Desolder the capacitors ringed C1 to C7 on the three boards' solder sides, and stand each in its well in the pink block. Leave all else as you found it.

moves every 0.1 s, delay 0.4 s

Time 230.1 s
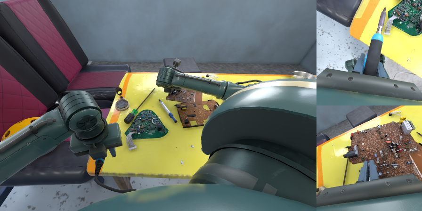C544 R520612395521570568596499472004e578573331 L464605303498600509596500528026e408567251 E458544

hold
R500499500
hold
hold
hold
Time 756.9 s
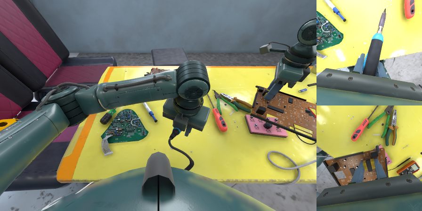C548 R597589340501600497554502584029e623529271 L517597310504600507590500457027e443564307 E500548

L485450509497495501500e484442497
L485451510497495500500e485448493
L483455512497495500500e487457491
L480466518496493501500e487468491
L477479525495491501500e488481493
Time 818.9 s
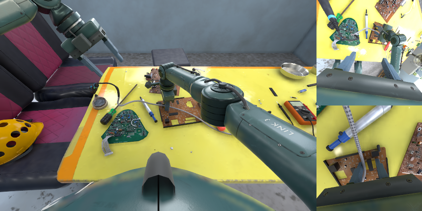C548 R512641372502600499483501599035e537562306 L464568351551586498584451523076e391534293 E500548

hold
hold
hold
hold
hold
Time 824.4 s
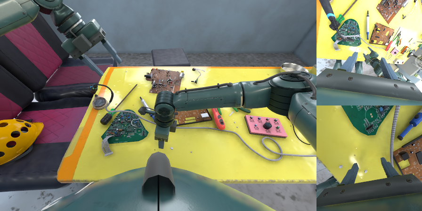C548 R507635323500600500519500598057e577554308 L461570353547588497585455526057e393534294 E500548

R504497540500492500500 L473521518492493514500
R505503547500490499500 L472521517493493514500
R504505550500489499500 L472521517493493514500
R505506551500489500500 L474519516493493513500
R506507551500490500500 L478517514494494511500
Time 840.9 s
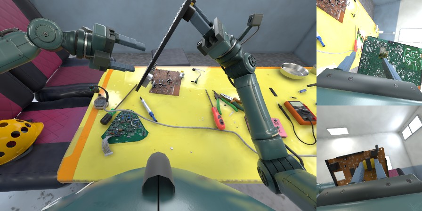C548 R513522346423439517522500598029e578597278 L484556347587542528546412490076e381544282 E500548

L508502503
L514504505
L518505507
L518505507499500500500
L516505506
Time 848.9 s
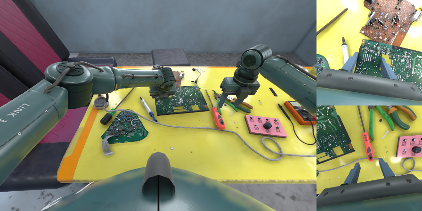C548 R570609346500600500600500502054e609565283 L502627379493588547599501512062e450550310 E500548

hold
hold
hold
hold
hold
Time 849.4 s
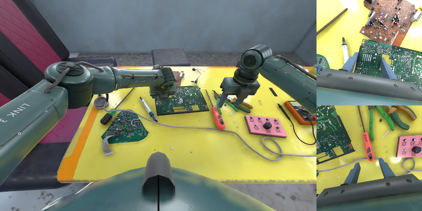C548 R570609346500600500600500502054e609565283 L502627379493588547599501512062e450550310 E500548

L500501501
L500504502
L500509504
L500513506
L501515506
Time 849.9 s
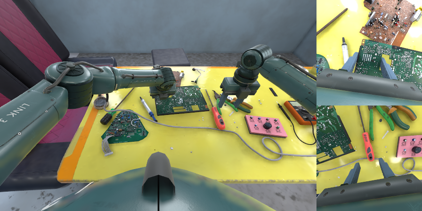C548 R570609346500600500600500502054e609565283 L502627379493588547599501512062e450550310 E500548

L501514506500501499500
L500511505
L500506504
L501503501
hold
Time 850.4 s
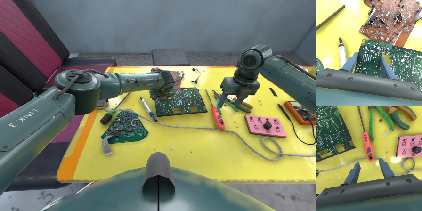C548 R570609346500600500600500502054e609565283 L501632381493588547599501513062e453555309 E500548

hold
hold
hold
L500501500
L500503500
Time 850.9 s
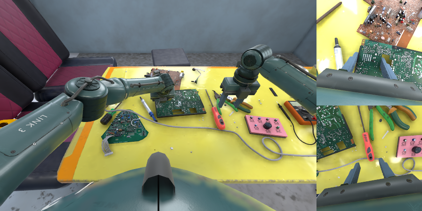C548 R570609346500600500600500502054e609565283 L502636383494588547599501512062e456558307 E500548

L500504500
L500503500
L501503500
L501504500
L500504500
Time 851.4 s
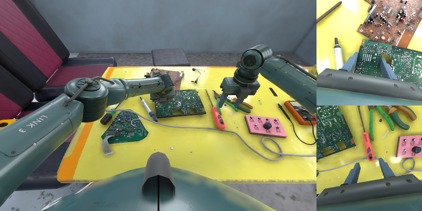C548 R570609346500600500600500502054e609565283 L502637383494588547599501512062e457559307 E500548

L500500500500500500500
hold
hold
hold
hold
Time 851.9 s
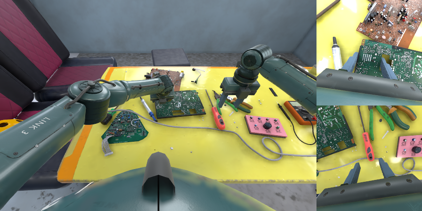C548 R573611346500600500600500501054e612567283 L505640384495588546599500511062e460562308 E500548

hold
L500500500500500500513
L500500500501500500500
hold
hold
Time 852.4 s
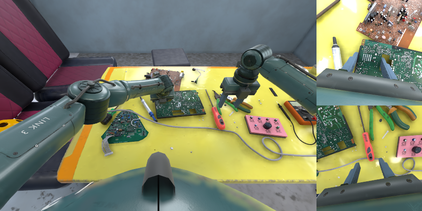C548 R573611346500600500600500501054e612567283 L505640384495588546599500511062e460562308 E500548

hold
R500503500 L500498499
R500509500 L500495497
R500516500 L500489494
R500522501 L501483491
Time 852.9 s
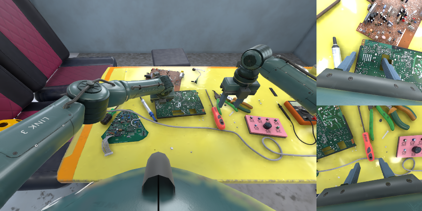C548 R573611346500600500600500501054e612567283 L505640384495588547599500511075e460562308 E500548

R500522501 L501477489
R500517500 L499473487
R500510500 L495466485
L492460483e474468506
L489455482
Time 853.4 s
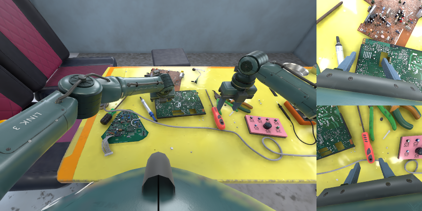C548 R570615346500600500600500502054e609567282 L502633381495588547599500511075e452556309 E500548

L487453481
L486452481
L487452482e475468496
L487452481
L486453481
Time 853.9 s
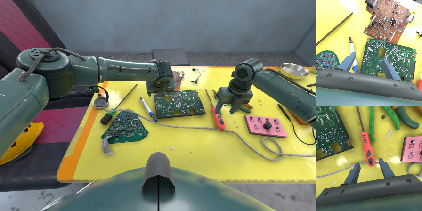C548 R570621346500600500600500502054e608569282 L498612371495588547599500511075e435538312 E500548

L483457478499500500500
L480462474498501500500
L476469470496502500500e467480485
L472475466495503500500e464483482
L469479462494504500500e461487479
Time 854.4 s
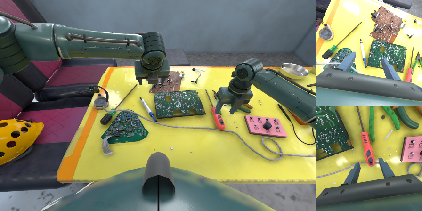C548 R573623346500600500600500501054e611571281 L494588362495588547599500511075e425526310 E500548

L468481461494504500500
L469482462495504500500
L471483465495504500500
L476486471495503500500
L484490480496502500500
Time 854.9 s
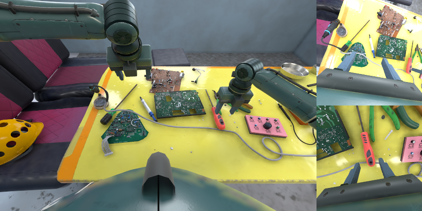C548 R573623346500600500600500501054e611571281 L481574346498591542600500506075e409518302 E500548

L491495489
hold
hold
hold
L500500500
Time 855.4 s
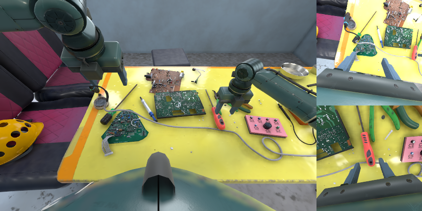C548 R573623346500600500600500501054e611571282 L467566329500594535600500500075e393517290 E500548

hold
L500501500
hold
hold
hold
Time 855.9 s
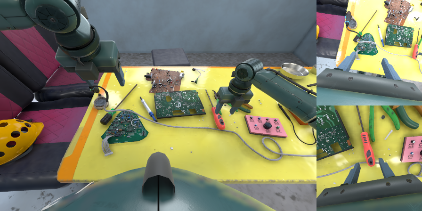C548 R573623346500600500600500501054e611571281 L466565328500594535600500500075e393516290 E500548

hold
hold
hold
hold
hold
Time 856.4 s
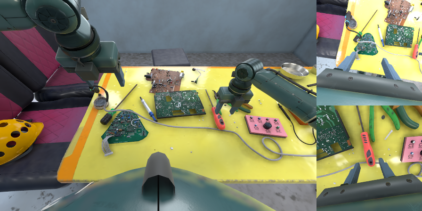C548 R573623346500600500600500501054e611571281 L466566328500594535600500500075e393517290 E500548

R500507500
R500516501
R500524501500499500500
R500528501
R500526501
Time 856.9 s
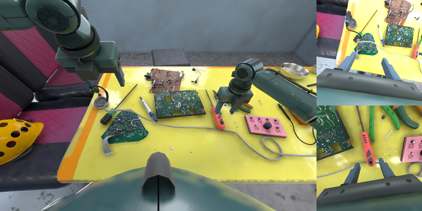C548 R573623346500600500600500501054e611571281 L466566328500594535600500500075e393517290 E500548

R500521500
R500514500500500499500
R500509500
hold
R500501500
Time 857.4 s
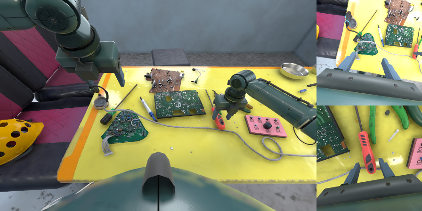C548 R573636347500600500600500502054e608576281 L466566328500594535600500500075e393517290 E500548

R500500500500500500460
R500500500500500500460
R500500500500500500460
R500500500500500500460
R500500500500500500464
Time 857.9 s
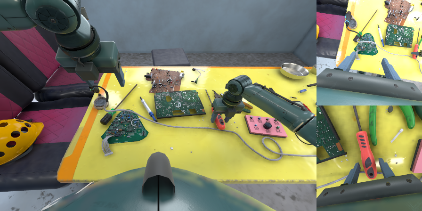C548 R573639347501600500600499502054e608577281 L466566328500594535600500500075e393517290 E500548

hold
hold
hold
R500495500
R500489500
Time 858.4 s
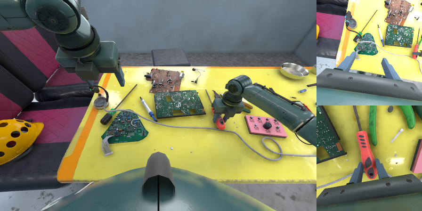C548 R573639347501600500600499502035e608577281 L466566328500594535600500500075e393517290 E500548

R500482501501498501500
R501480501501495501500
R502484501501491500500
R503491502502486500500
R504497502502483501500
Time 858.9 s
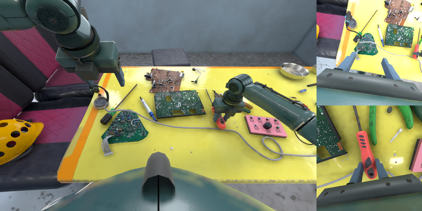C548 R570634346500600500600500503035e606573281 L463563327500594535600500500075e390514289 E500548

R504499503502482501500
R504500503503481500500
R504500503503481500500
R504501503502482501500
R504501503502482501500e504494499
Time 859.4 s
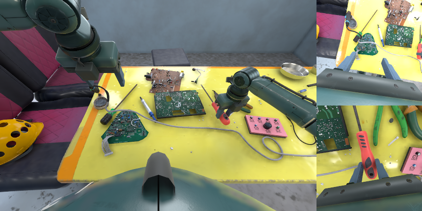C548 R571628347498600502597501526035e608570280 L463563327500594535600500500075e390514289 E500548

R504500503503481501500
R505500503503481501500
R505501503502481501500
R504501502502482500500
R503502502502483500500
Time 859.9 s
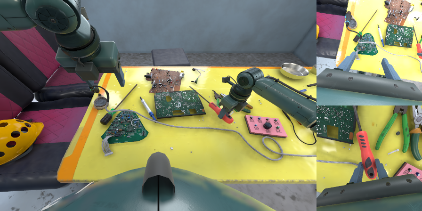C548 R573629349496600505581501558035e610568279 L463563327500594535600500500075e390514289 E500548

R503504502502485501500
R502509502501490501500
R501512501501495500500
R500511500
R500508500
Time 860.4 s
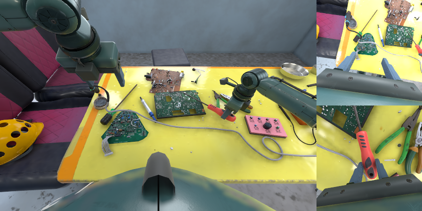C548 R576630350492600506557500582035e611568279 L463564327500594535600500500075e390514289 E500548

R500504500
hold
hold
hold
R500501500
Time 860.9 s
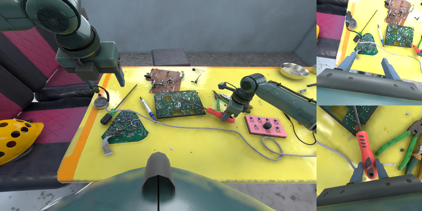C548 R576635350491599506551499586035e610570279 L463564327500594535600500500075e390514289 E500548

R500503500
R500504500
R500504500
R500503500
R500500500
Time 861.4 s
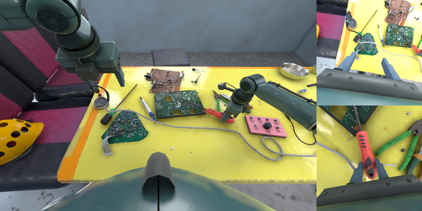C548 R576636350491599506551499586035e610570279 L463564327500594535600500500075e390514289 E500548

hold
hold
hold
hold
hold
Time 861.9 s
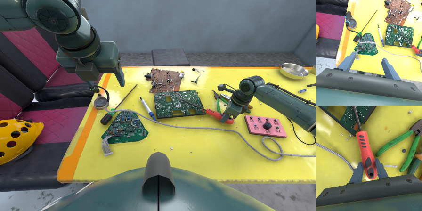C548 R579639351491599506552499586035e612573279 L466566328500594535600500500075e393517290 E500548

R500500500500500500517
hold
hold
hold
hold
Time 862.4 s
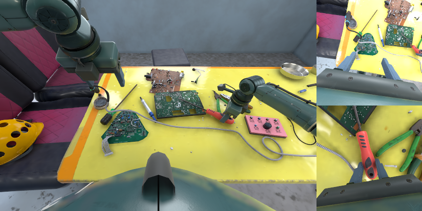C548 R579639351491599506552499586035e612573279 L466566328500594535600500500075e393517290 E500548

R500495499
R500489499
R501479500
R501470500500501500474
R504468498501504500500
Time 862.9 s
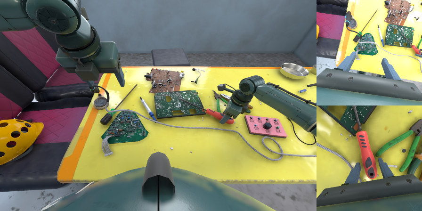C548 R579639351491599506552499586052e612572279 L466566328500594535600500500075e393517290 E500548

R508472495502508500500
R512480493503512500500
R515485492504515500500
R517488491504517500500
R519489490504518500500
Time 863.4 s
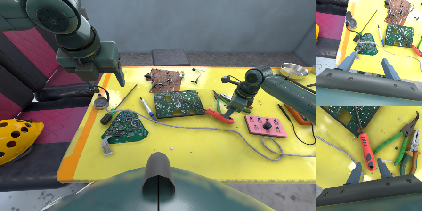C548 R577625350491599508553498585041e613566278 L463564327500594535600500500075e390514289 E500548

R519490491504518500500
R519490490504518500500
R518489490505518499500
R518489490505518499500
R519489490505518500500
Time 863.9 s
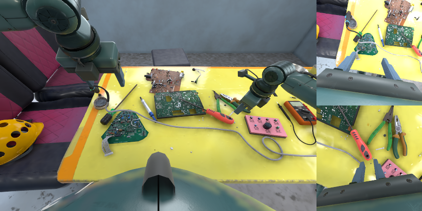C548 R589618345496598518577492563026e624563267 L466566328500594535600500500075e393517290 E500548

R519489490504517500500
R519489490504517500500
R519490490505518500500
R519489490505518500500
R518489490504517499500
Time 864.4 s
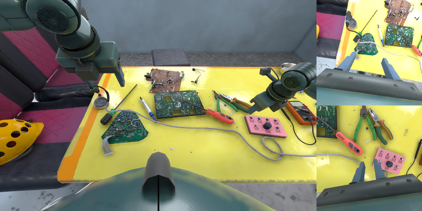C548 R599612340505596527594486532026e630557257 L466566328500594535600500500075e393517290 E500548

R519489490504518499500
R519489489505518500500
R519489489505518500500
R519490489504518500500
R519490489504518500500
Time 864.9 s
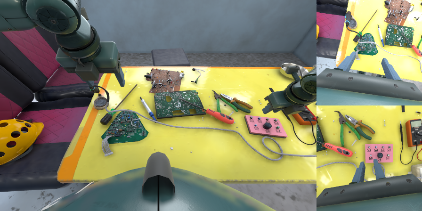C548 R609606334516593532599483498026e633550248 L466566328500594535600500500075e393517290 E500548

R519489489505518499500
R519488488505517499500
R519489488504517500500
R519489489504518500500
R519489489505518500500
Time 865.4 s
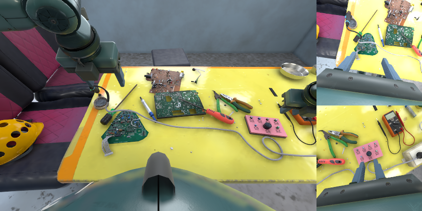C548 R617598328528590533592484464026e633540242 L463564327500594535600500500075e390514289 E500548

R519489488505518500500
R519490487504518500500
R518490488504518499500
R519489488505518499500
R519489488505518500500
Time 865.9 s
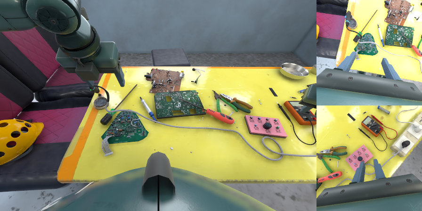C548 R626592323539587531577488438026e633534237 L463564327500594535600500500075e390514289 E500548

R519489488505518500500
R518489488504517499500
R517490489504516499500e500498493
R513492491503513500500
R509495494502509500500
